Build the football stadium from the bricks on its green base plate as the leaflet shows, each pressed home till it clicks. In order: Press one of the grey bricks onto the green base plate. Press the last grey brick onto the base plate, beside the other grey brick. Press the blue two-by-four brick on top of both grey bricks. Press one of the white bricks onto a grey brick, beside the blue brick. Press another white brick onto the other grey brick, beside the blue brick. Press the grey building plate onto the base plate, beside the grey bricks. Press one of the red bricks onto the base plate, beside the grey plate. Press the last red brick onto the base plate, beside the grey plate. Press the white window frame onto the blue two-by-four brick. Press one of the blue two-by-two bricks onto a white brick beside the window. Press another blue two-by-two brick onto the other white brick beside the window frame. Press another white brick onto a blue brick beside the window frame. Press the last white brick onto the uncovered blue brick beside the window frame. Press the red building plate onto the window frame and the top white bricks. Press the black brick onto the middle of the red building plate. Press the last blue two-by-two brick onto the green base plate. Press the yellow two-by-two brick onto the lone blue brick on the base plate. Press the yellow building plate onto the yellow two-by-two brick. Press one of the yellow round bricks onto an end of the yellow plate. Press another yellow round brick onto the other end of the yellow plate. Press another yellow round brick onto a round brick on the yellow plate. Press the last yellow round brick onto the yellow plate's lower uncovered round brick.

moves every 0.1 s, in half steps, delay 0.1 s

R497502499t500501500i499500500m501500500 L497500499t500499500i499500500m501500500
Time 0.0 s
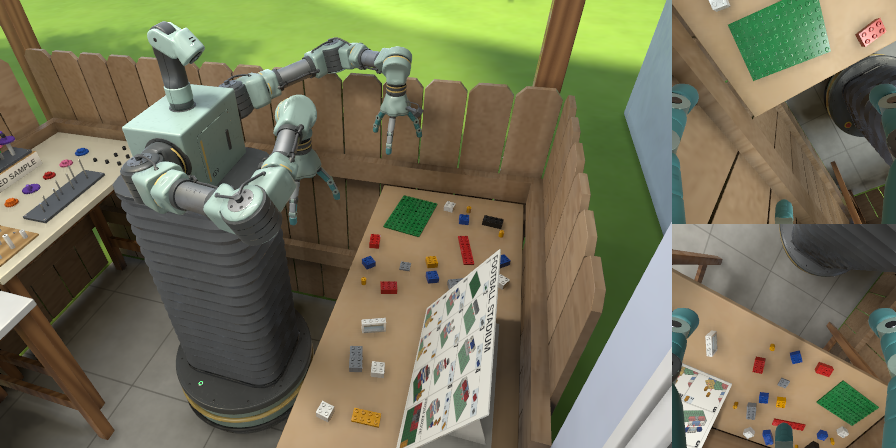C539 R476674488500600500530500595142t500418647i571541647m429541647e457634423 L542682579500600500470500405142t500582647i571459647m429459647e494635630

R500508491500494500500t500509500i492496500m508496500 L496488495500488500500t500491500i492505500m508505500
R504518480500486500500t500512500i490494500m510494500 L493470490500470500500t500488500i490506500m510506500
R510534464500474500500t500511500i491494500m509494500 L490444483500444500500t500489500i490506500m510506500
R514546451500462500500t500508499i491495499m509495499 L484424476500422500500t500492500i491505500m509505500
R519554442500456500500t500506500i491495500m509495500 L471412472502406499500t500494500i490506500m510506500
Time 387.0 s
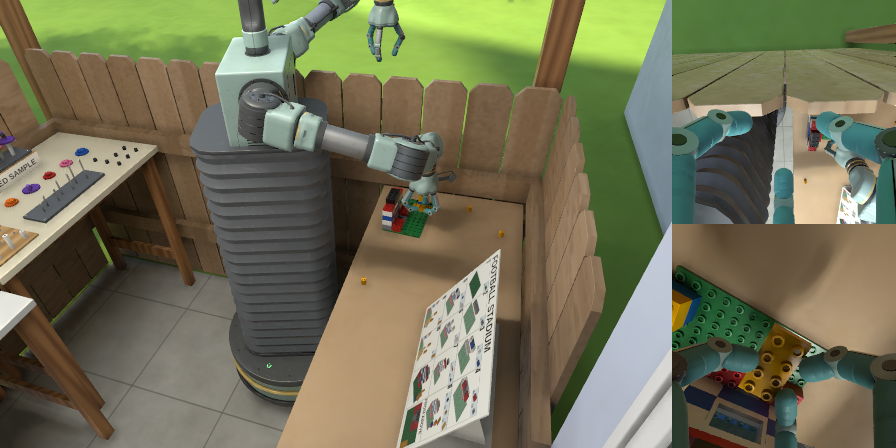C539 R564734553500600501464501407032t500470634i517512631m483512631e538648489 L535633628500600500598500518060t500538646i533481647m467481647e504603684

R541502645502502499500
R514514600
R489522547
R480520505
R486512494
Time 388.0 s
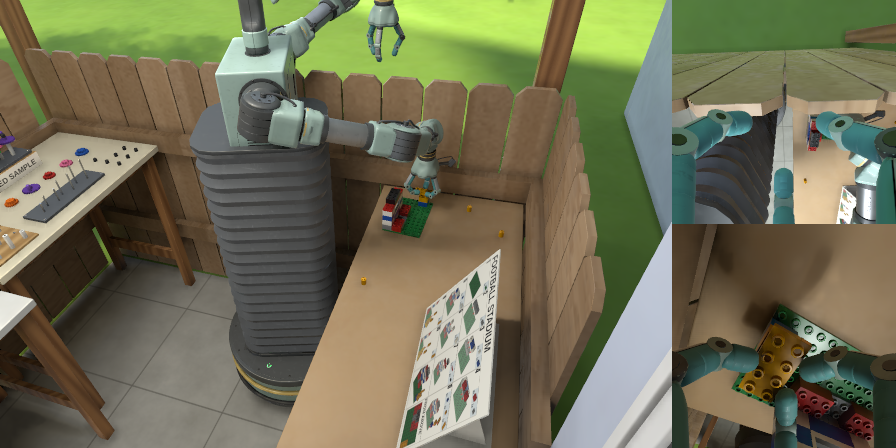C539 R568737577501600502463502407032t500470634i517512631m483512631e537652517 L535633628500600500598500518060t500538646i533481647m467481647e504603684

R497500495t500505499i497497500m502498500
R496500491m502499500
Rt500504502i498499503m501499503
Rt500504501i498499502m502499502
Rt500505501i497498501m502499502
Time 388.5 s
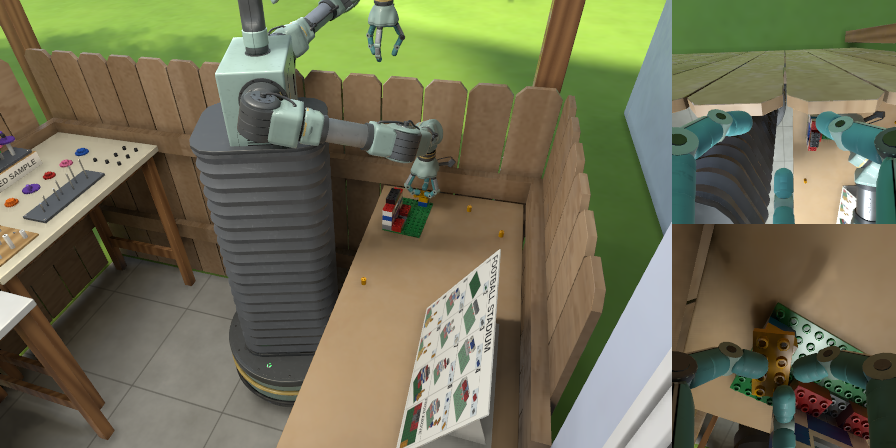C539 R567737576501600502463502407021t500478632i514508632m485509632e538652516 L535633628500600500598500518060t500538646i533481647m467481647e504602684

Rt500505500i496498500m504498500
Rt500505500i496498500m504498500
Rt500505500i496498500m504498500
Rt500504500i496497500m504498500
Rt500504500i496497500m504498500
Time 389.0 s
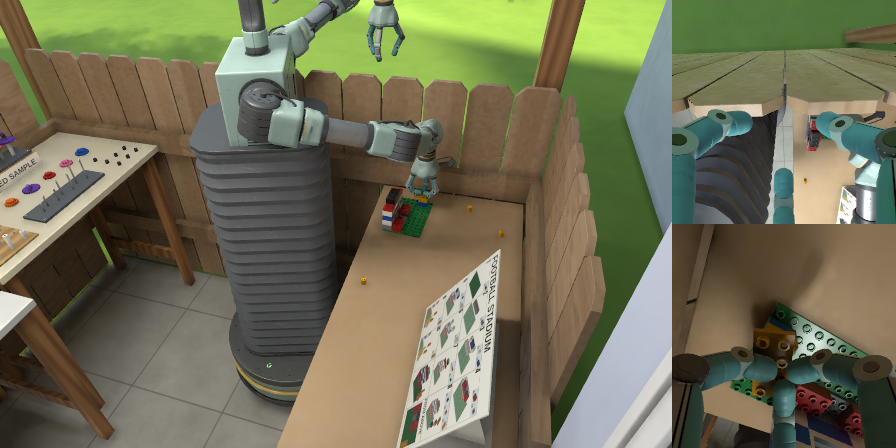C539 R567737576501600502463502407008t500486632i509505633m490506632e538652516 L535633628500600500598500518060t500538646i533481647m467481647e504603684

Rt500505500i496497500m504497500
Ri496498500m504497500
R496498497t500505500m504498500
R496490497t500505500
R496486497t500502499i497499498m503499498
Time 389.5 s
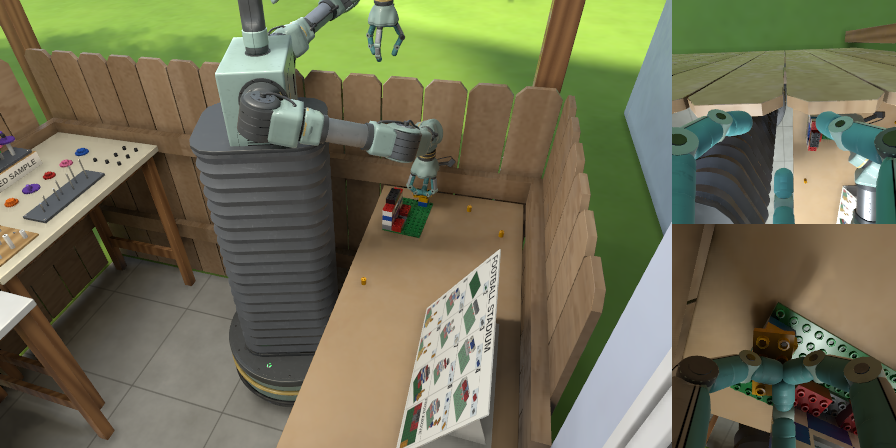C539 R567737576501600502463502407000t500491633i506503634m493504634e538652516 L535633628500600500598500518060t500538646i533481647m467481647e504603684

Rt500503497i494497496m505497496
Rt500503497
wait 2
R499498498t500503498
R499496498
hold
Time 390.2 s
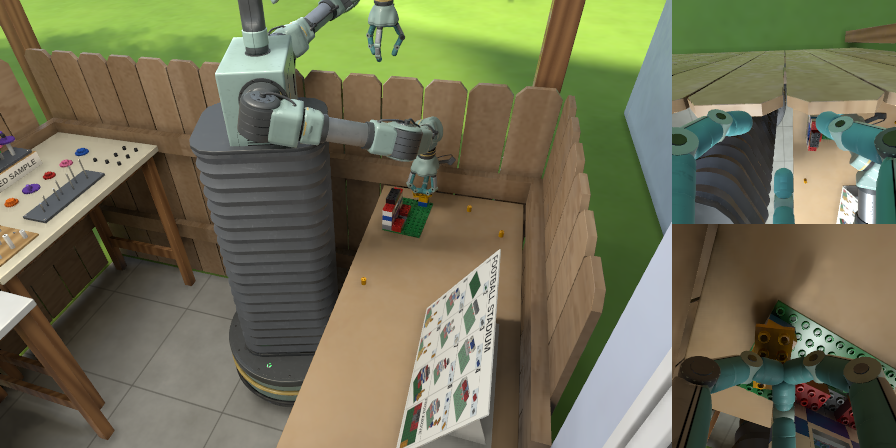C539 R567735576501600502463502407000t500492633i506503634m493504634e538651515 L535633628500600500598500518060t500538646i533481647m467481647e504603684

R496498497
Ri495498496
hold
Rt500502498
hold
R499500498500490500500t500497500i500501499m500500499
R499500498500478500500t500485503i512508502m489507502
R498500501500470500500t500476503i522514502m479513502
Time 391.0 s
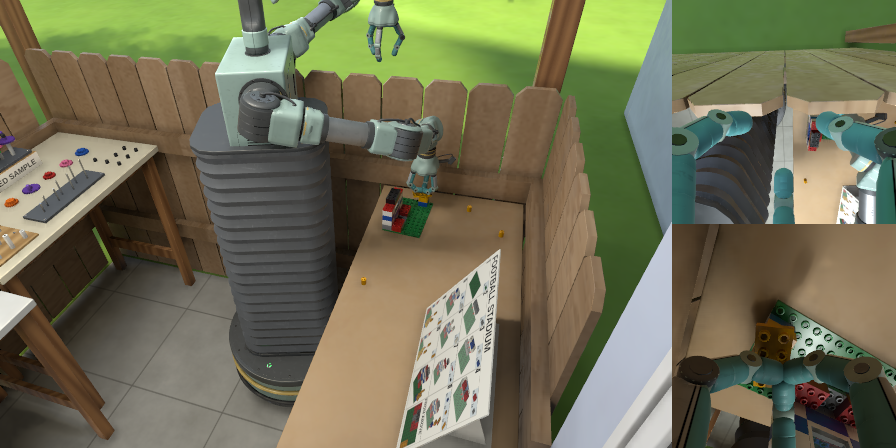C539 R567734576501600502464502407000t500491633i506503634m493504634e538650515 L535633628500600500598500518060t500538646i533481647m467481647e504603684

R496500500500466500500t500477502i522514502m478513502
R496500502498466501500i515509501
R496500500497464499500t500495500
R496500502497464499500i503501500
R496500500499466498500i501500500
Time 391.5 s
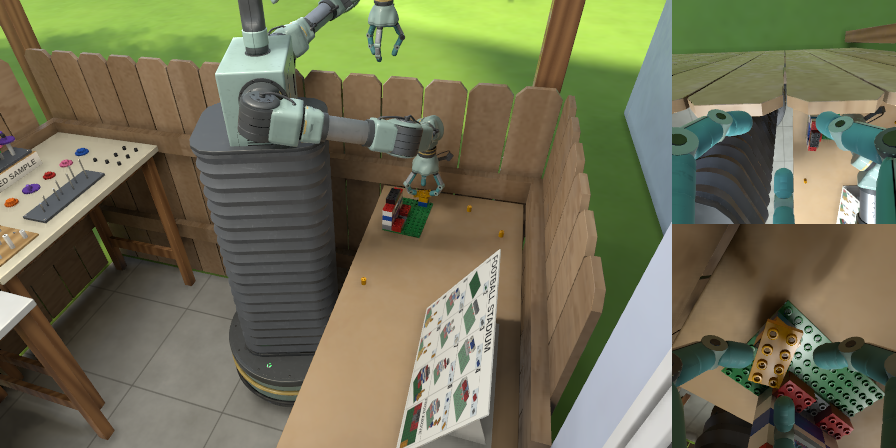C539 R567734576500600501487501401053t500465636i529518636m470517636e538649517 L535633628500600500598500518060t500538646i533481647m467481647e504603684

R497500499500476500500
R497500499500486500500
hold
hold
hold
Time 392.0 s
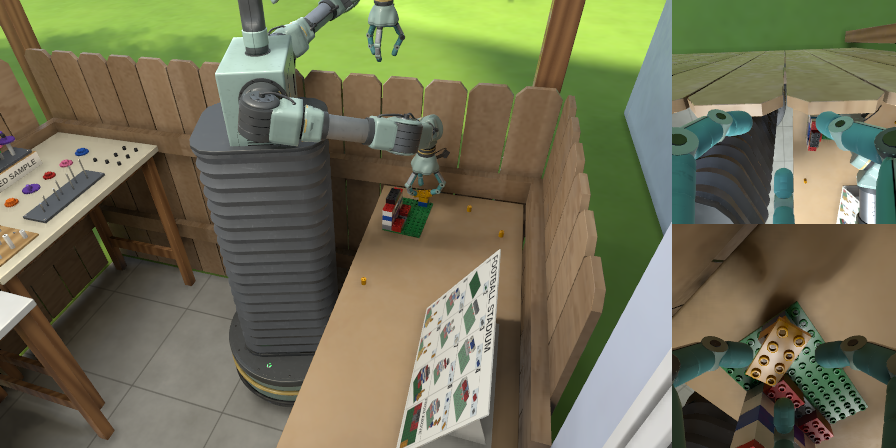C539 R567734577500600500505500400054t500465636i530518636m470518636e539648518 L535633628500600500598500518060t500538646i533481647m467481647e504603684

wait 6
R498512496500502500500
R496522495500504500500
R496528495
R496526497
R497518499
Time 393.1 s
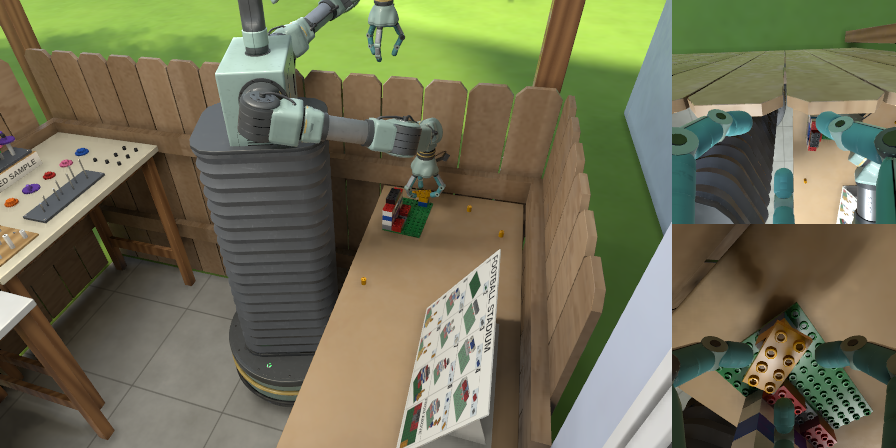C539 R567737576500600500503500400054t500465636i530518636m470518636e538650518 L535633628500600500598500518060t500538646i533481647m467481647e504603684

R497512499
hold
hold
hold
Rt500503498i496498497m504498497
Rt500505497i496497497m505497497
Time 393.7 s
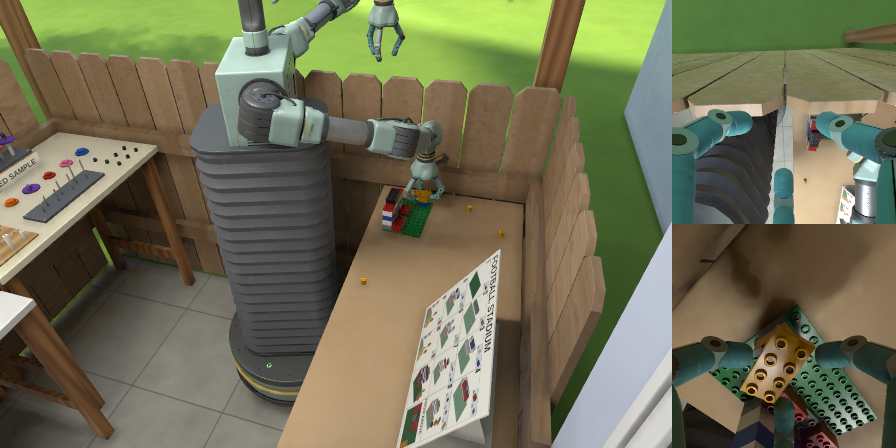C539 R567739576500600500503500400054t500465636i530518636m470518636e537652519 L535633628500600500598500518060t500538646i533481647m467481647e504603684

Rt500505497i496497497
Ri497498499m503498499
Ri495497499m505497499
Rt500498502
Rt500496502i495497500m505497500
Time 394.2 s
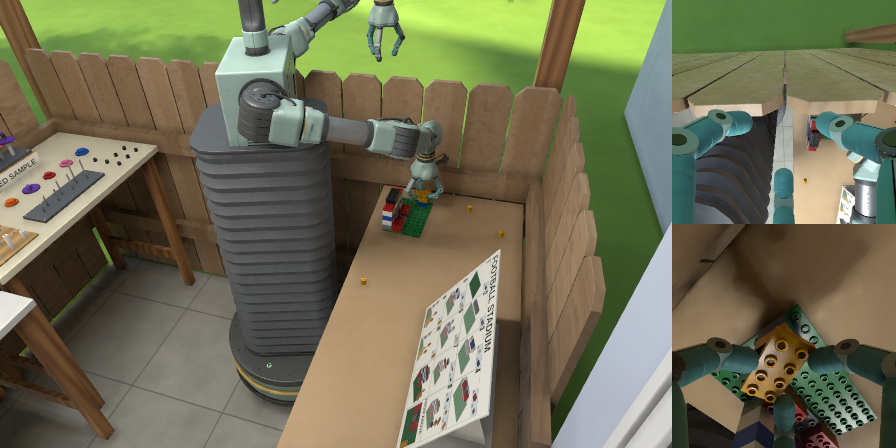C539 R567739576500600500503500400041t500470633i524514633m476514633e537652519 L535633628500600500598500518060t500538646i533481647m467481647e504603684

Ri496497500m504497500
Ri496498500m504497500
Ri495497500m504497500
Rm504497500
Ri496497500m505497500
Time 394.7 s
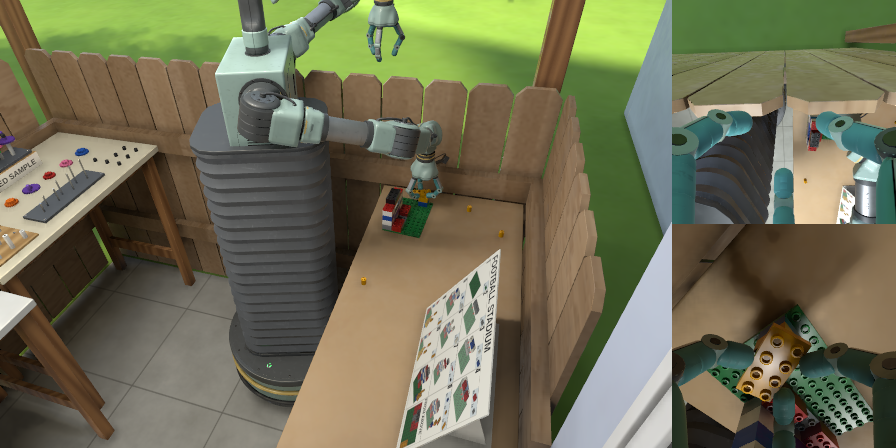C539 R567739576500600500503500400035t500466635i518511633m482510633e537652519 L535633628500600500598500518060t500538646i533481647m467481647e504603684

Ri495497500m505497500
Rm500500499
Ri495497499m499500499
Ri495496499
Ri495496499
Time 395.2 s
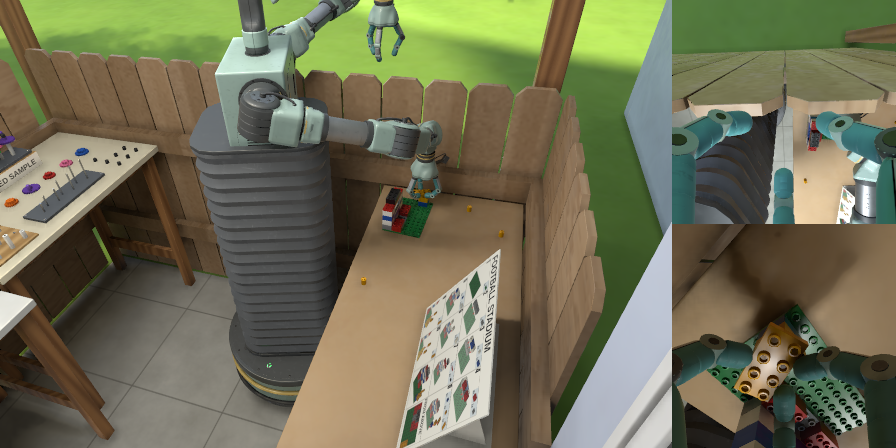C539 R567739576500600500503500400030t500465635i513509634m484509632e537652519 L535633628500600500598500518060t500538646i533481647m467481647e504603684

Ri495496499
Ri495495499
Ri495495498
Ri495495498
Ri495494498
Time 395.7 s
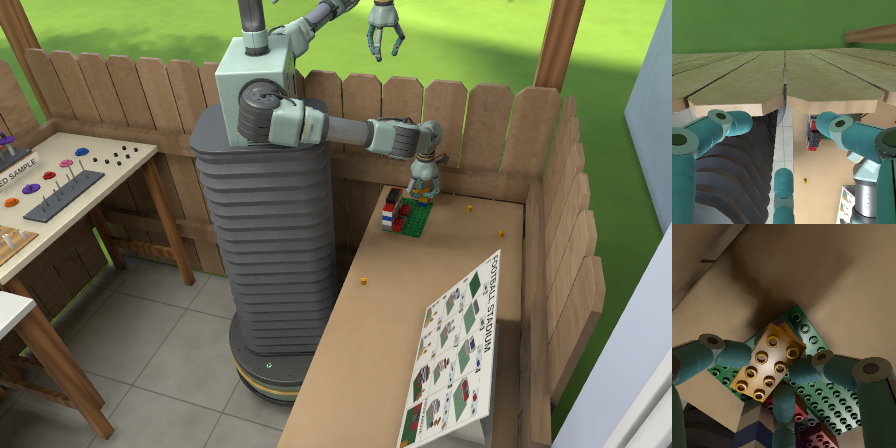C539 R567739576500600500503500400029t500464635i509508634m484509632e537652519 L535633628500600500598500518060t500538646i533481647m467481647e504603684

Rt500505498i498496497m501499499
Rt500507497i496495495m504498498
Rt500508497i496494495
Ri496494496m504498498
Rm502499499
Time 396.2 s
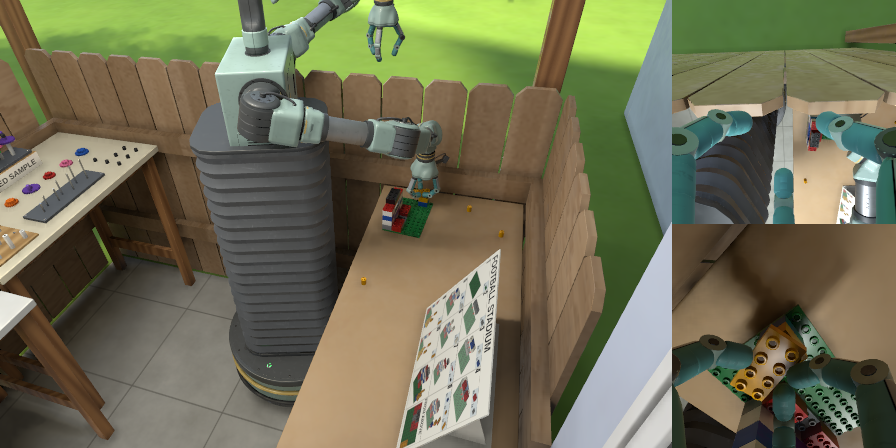C539 R567739577500600500503500400024t500465634i506508632m487508631e537652519 L535633628500600500598500518060t500538646i533481647m467481647e504603684

hold
hold
R498496496
R498490496500502500500
R500488496500512500500
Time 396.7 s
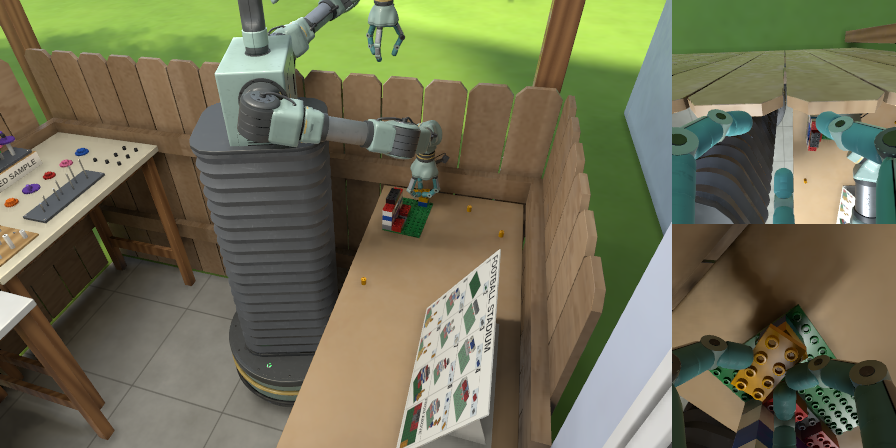C539 R567739577500600500503500400022t500466634i505508632m488507630e537652519 L535633628500600500598500518060t500538646i533481647m467481647e504603684

R500488496502524499500
R500494496502532499500
R500496496502534499500
R501500497500534500500
R501500497500534500500
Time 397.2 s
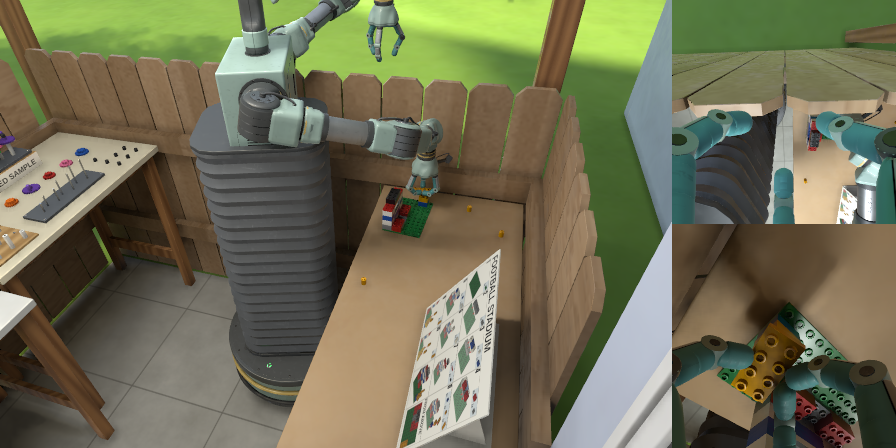C539 R568737576500600501484501401022t500466635i505508632m488507630e538651517 L535633628500600500598500518060t500538646i533481647m467481647e504602684

R501502497502534499500
R500502496502532499500
R500502496502524499500
hold
hold
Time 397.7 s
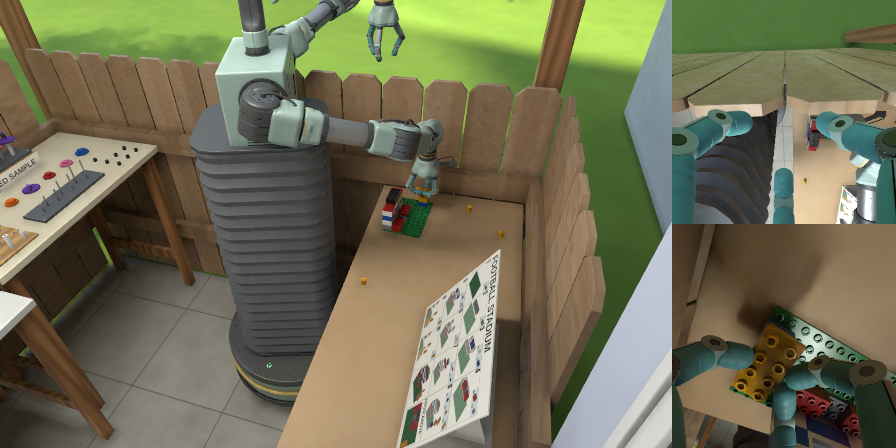C539 R568737576501600501462502407022t500466635i505508632m488507630e538652517 L535633628500600500598500518060t500538646i533481647m467481647e504603684

hold
R496504497505496497500
R496508495513494496500
R497512493517492494500
R498514492519492493500
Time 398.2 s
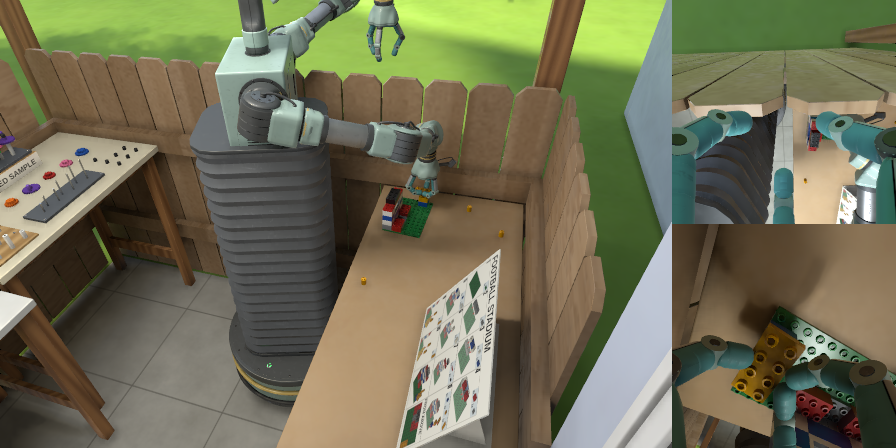C539 R568738576502600506464506407022t500466635i505507632m488507630e538652515 L535633628500600500598500518060t500538646i533481647m467481647e504603684

R499510494
R498508496507496497500
R496504497
R496502495
R497502493
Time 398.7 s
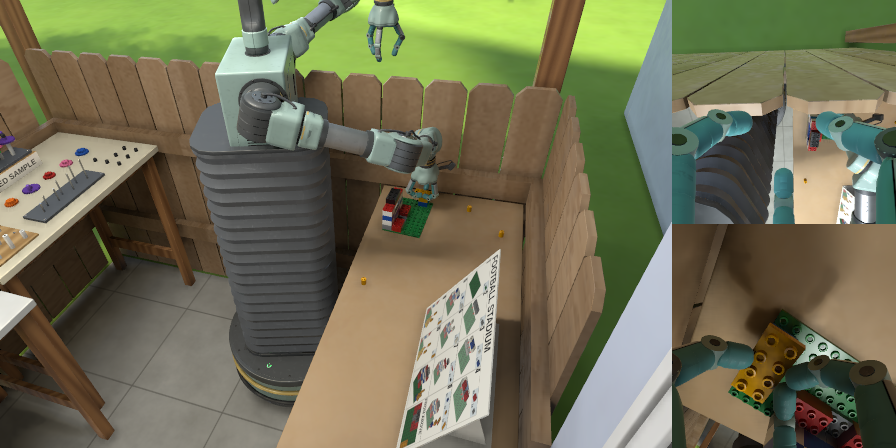C539 R568739575505599513467514407022t500466635i505507632m488507630e537655509 L535633628500600500598500518060t500538646i533481647m467481647e504603684

R498502492
R502502495
R503502496
R503502501
R497502504
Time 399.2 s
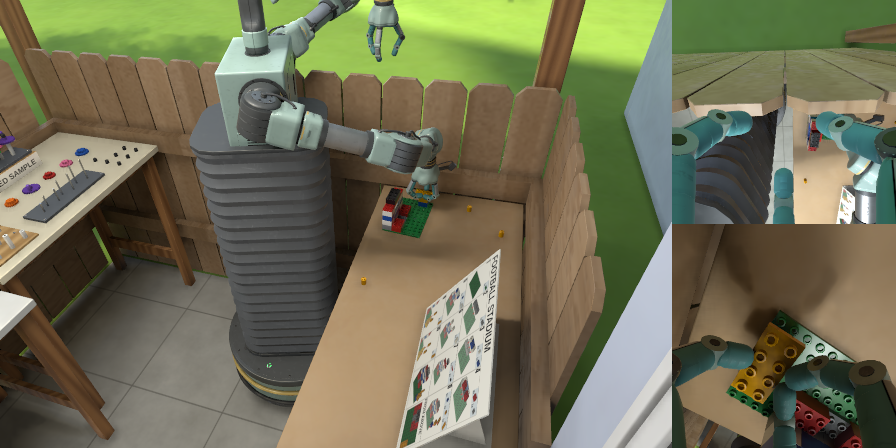C539 R569739575505599513467514407022t500466635i504507632m488507630e537655508 L535633628500600500598500518060t500538646i533481647m467481647e504603684

hold
R494502501
hold
R496502495
R497504495
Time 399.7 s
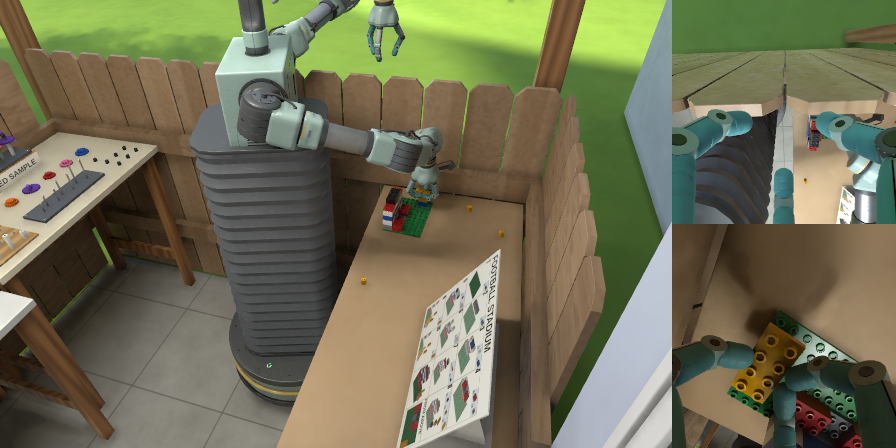C539 R569739575505599513467514407022t500466635i504507632m488507630e537655509 L535633628500600500598500518060t500538646i533481647m467481647e504603684

hold
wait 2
Rt500505498i501497499m498501501
Rt500503501i511503504m491505505
Rt500499504i523510507m483510508
R496504497t500497504i526512507m481510507
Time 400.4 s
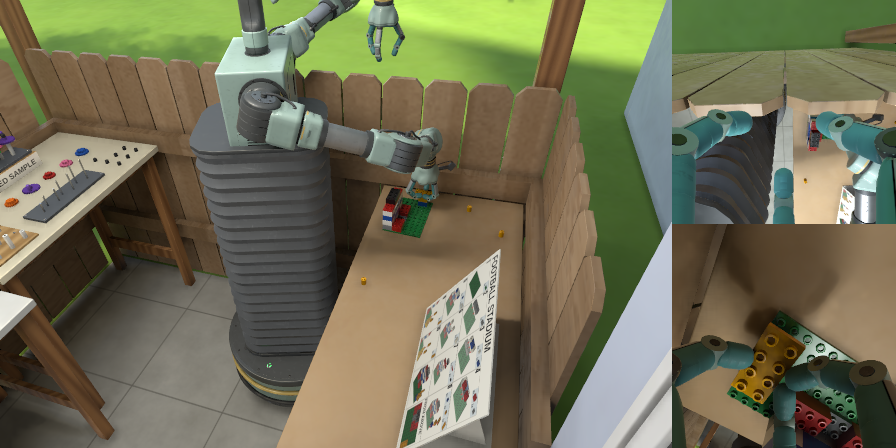C539 R569740575505599513467514407024t500466635i505508632m486508631e537655508 L535633628500600500598500518060t500538646i533481647m467481647e504603684

Ri521509504
Rt500498501i511504502m493504502
Rt500499499
hold
Rt500502497
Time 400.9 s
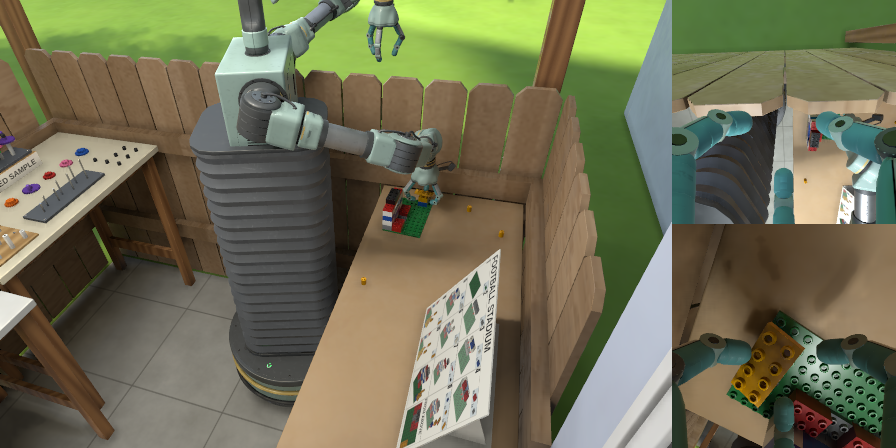C539 R568740575505599513467514407058t500463638i532519639m468519639e537655508 L535633628500600500598500518060t500538646i533481647m467481647e504603684

Rt500502497
R499496498
R498488496
R499482498t500499502
R496478497t500498504
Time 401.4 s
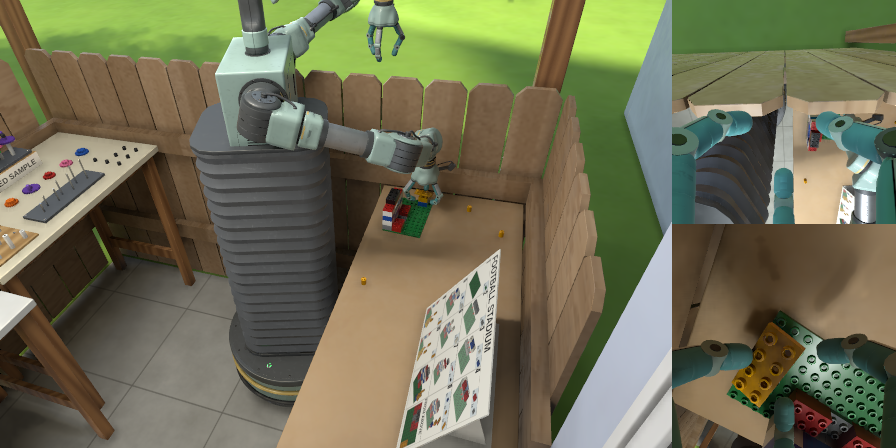C539 R568739575505599513467514406058t500465634i533519639m468519639e537655508 L535633628500600500598500518060t500538646i533481647m467481647e504603684

R497482499496500502500t500498504
R497488499489500505500
R498494501483500506500
R499496503479500508500
R498496501483500506500
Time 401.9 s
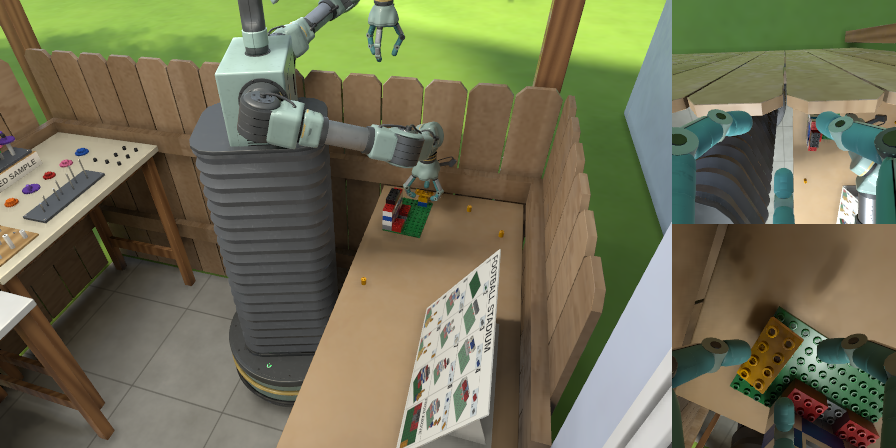C539 R568736575502600508467508406059t500463639i533519639m468519639e538652511 L535633628500600500598500518060t500538646i533481647m467481647e504603684

R497498499488500503500
hold
hold
hold
hold
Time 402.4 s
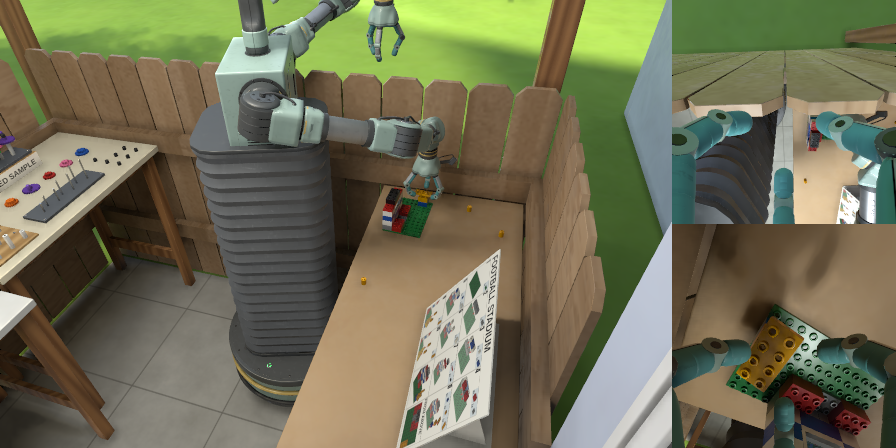C539 R568735575500600500467500406059t500463639i533519639m468519639e538650517 L535633628500600500598500518060t500538646i533481647m467481647e504602684

R499498498t500504496i496498494m504497494
R498494501t500506494
R498496505i496498495m504498495
R499500512i496498498m504498498
R501502515t500500499i496498499m504498499
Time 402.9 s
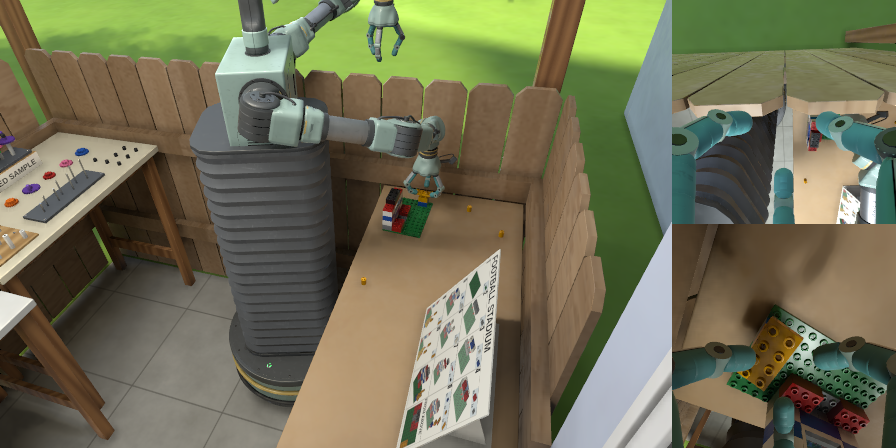C539 R569735575500600500467500406049t500468633i528516634m472516634e538649517 L535633628500600500598500518060t500538646i533481647m467481647e504603684

R501500515t500500499i496498499
R499498512t500502500i495497500m505497500
Rt500503500i495497500
Rt500503500i495497500m504497500
Rt500503500i495497500m505497500
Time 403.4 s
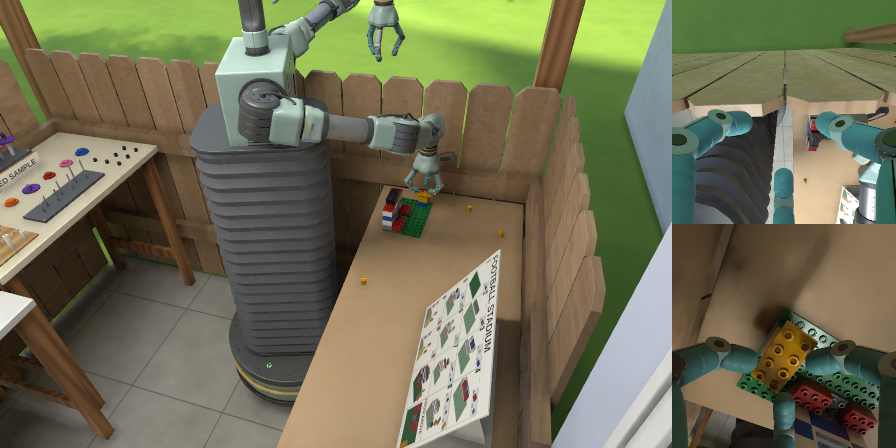C539 R569735579500600500467499406039t500470633i522513633m478513633e538650521 L535633628500600500598500518060t500538646i533481647m467481647e504603684

Rt500506500i495497500m505497500
Ri495497500m505498500
Rt500505500i495497500m505497500
Rt500504500i495497500m505497500
Rt500504500i495497500m505497500
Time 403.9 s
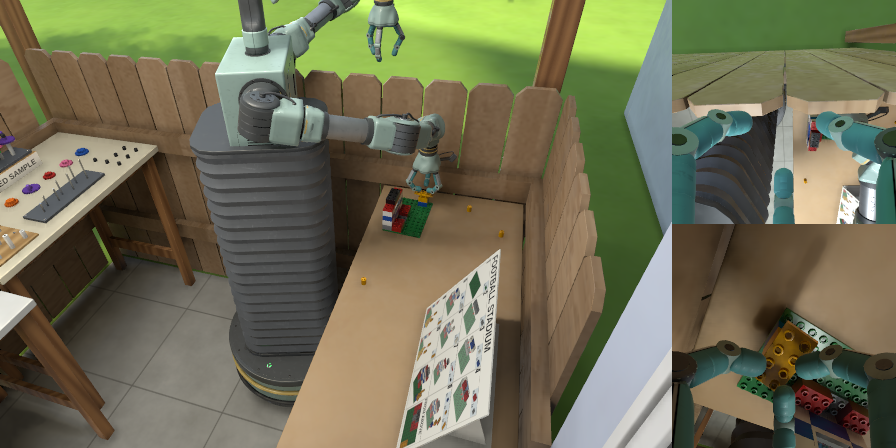C539 R569735579500600500467500406024t500477633i515509633m484509633e538650521 L535633628500600500598500518060t500538646i533481647m467481647e504602684

Rt500504500i495497499m505497499
Rt500505500m505497499
Rt500505500m503498500
Rt500505500
Rt500505500i499499500
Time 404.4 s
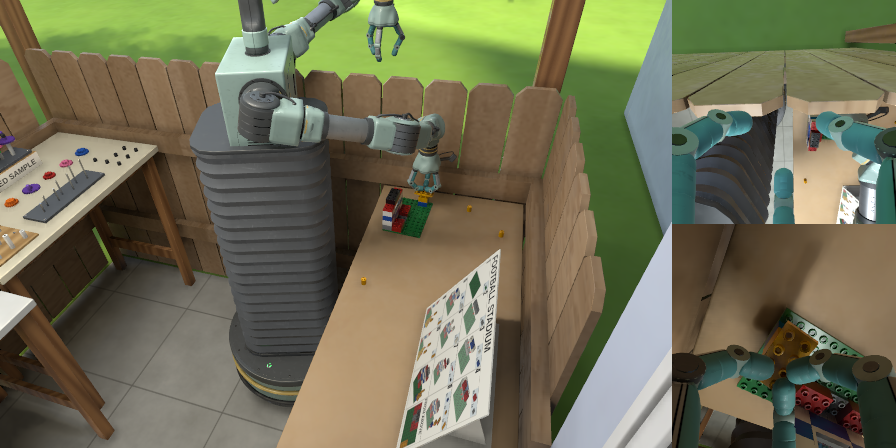C539 R569735579500600500467500406009t500483633i509505632m491505632e538650521 L535633628500600500598500518060t500538646i533481647m467481647e504603684

Rt500505500
R496502497t500502499i497498499m503498498
R496512497502500499500t500502500i499500500m501500500
R496522497
R496526497i501501501
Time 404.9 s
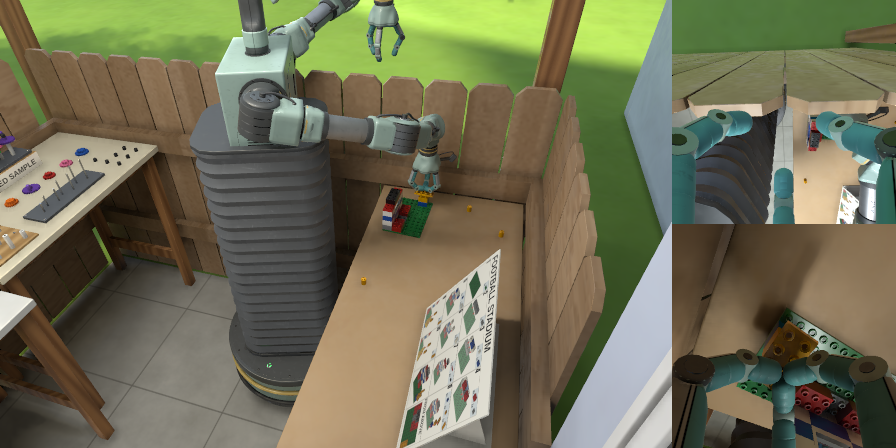C539 R569735579500600500467500406003t500489632i507504632m493504632e538650521 L535633628500600500598500518060t500538646i533481647m467481647e504602684

R497522499t500501500
R497516499m499500500
R497516499
R497516499
R497514499
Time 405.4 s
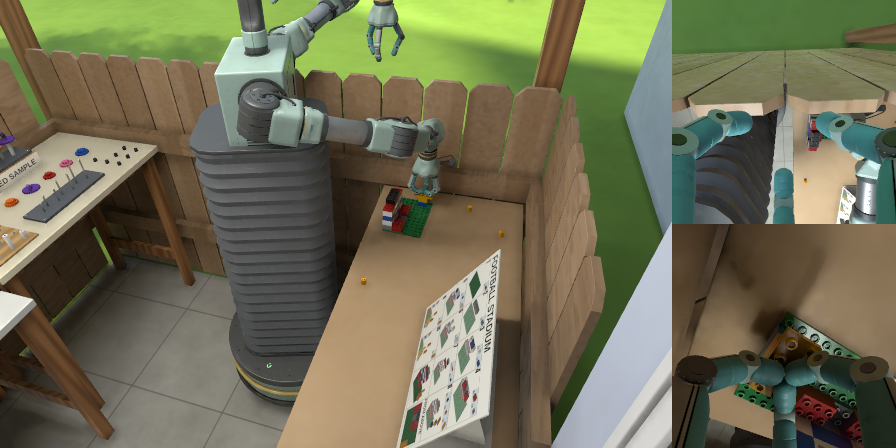C539 R569738578500600500467500406002t500491632i507505632m493505632e537653522 L535633628500600500598500518060t500538646i533481647m467481647e504603684

R496516497t500499501
R496516497i502500502m498500502
Rt500499502
Ri502499503m498500503
hold
Rt500498502i503499503
Rm497500503
R499498498t500493502i508502503m493503503
R497482499t500483503i517507503m484508503
R497462499t500474503i524512502m476513502
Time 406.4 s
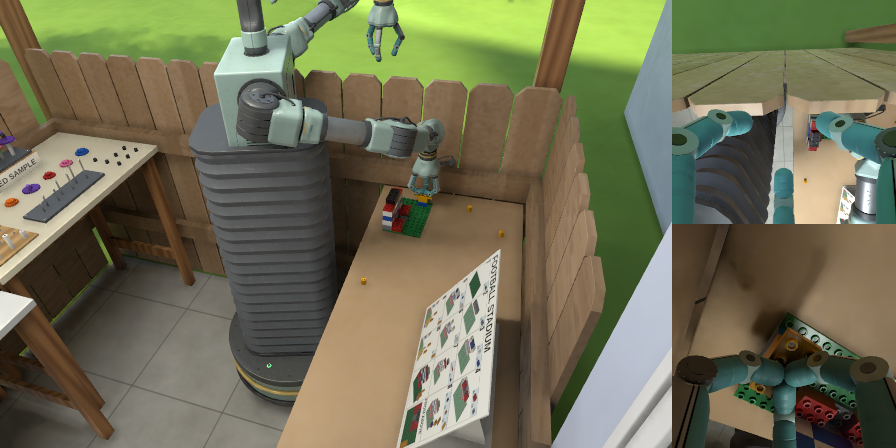C539 R569738579500600500467500406003t500490632i508505632m492505632e536653522 L535633628500600500598500518060t500538646i533481647m467481647e504603684

R495448498t500483501i516509500m484509500
R494436496t500495499i505504499m495503499
R496424495t500503498i498500499m502499499
R498412496t500504498i496499499
R499422498
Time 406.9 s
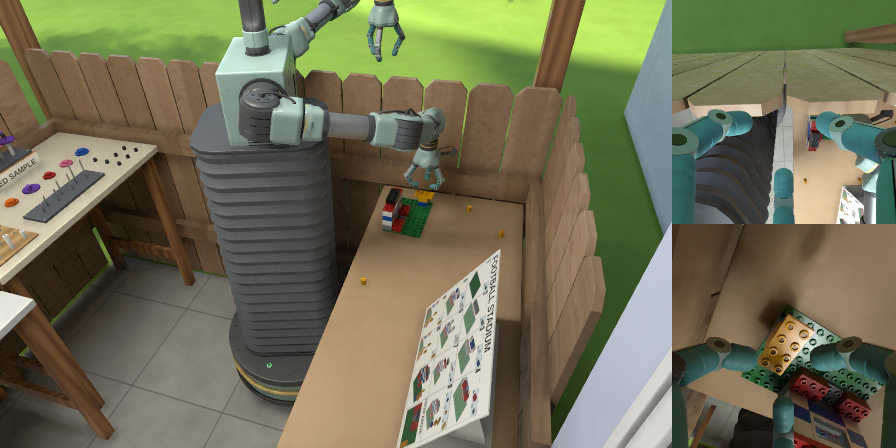C539 R569728579500600500467501406045t500470634i527515633m473515633e539645519 L535633628500600500598500518060t500538646i533481647m467481647e504602684

R497444499
R496472497
hold
hold
hold
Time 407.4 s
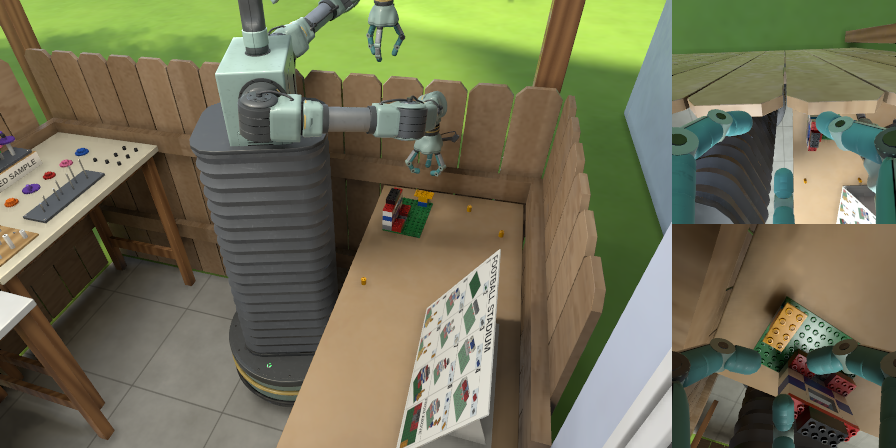C539 R569716579500600500467500406041t500472633i524514633m475514633e541637517 L535633628500600500598500518060t500538646i533481647m467481647e504603684

hold
Rt500494505i505503505m495503505
Rt500478514i520512514m481512514
Rt500459515i532519515m469519515
Rt500458508i536521508m464521508
Rt500470500i526515501m473515501
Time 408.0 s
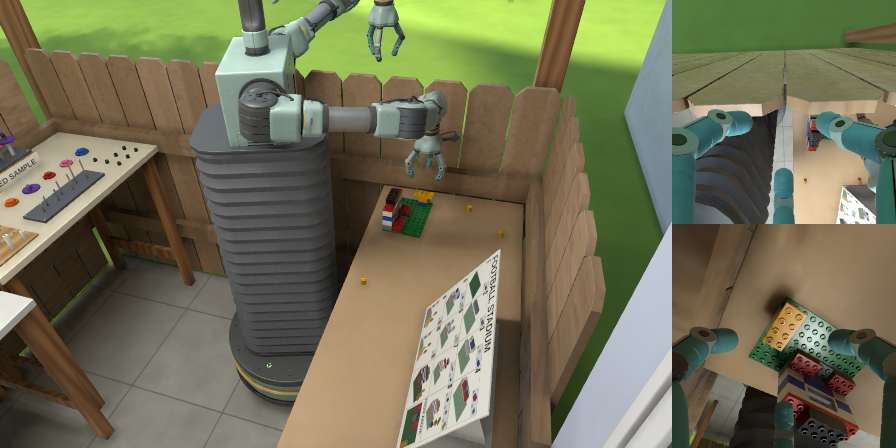C539 R569716579500600500467500406098t500441648i548528648m452528648e541637517 L535633628500600500598500518060t500538646i533481647m467481647e504602684

Rt500484498i517510498m483510498
hold
Rm497502499
hold
R498500496t500506500i496498500m504498500
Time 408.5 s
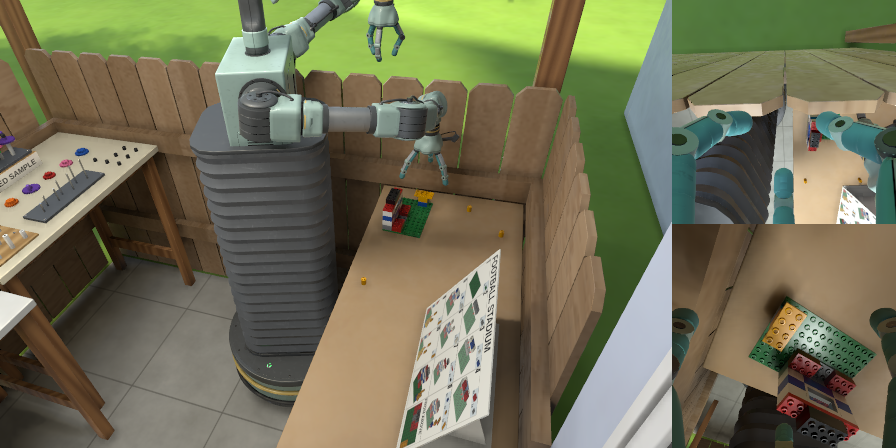C539 R569716579500600500467500406142t500418647i571541646m429541647e541637517 L535633628500600500598500518060t500538646i533481647m467481647e504602684

R499504485500502500500t500513500i489494500m510494500
R499506470500504500500i490494500m510494500
R500510449498506501500t500509499i491494499m509495499
R502512435498508501500t500506500i491494500m509495500
R503514428498510501500t500505500i490494500m510494500
